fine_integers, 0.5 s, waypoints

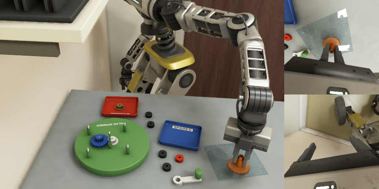R 42 -271 459, 0 0 -100, 0 100 0, 110. L 149 749 902, 0 0 -100, -62 79 0, 16. Base. Camera 660 1136 1532, -37 -73 -58, -89 45 0
4215,-27146,45893,-11,-31413,-23,11000,14942,74918,90161,10273,-29675,-12,1635,0,0,0

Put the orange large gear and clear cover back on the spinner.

4281,-27141,45881,-94,-31444,-22,11000,16450,73697,97603,10147,-29719,4,0,-35,1,0
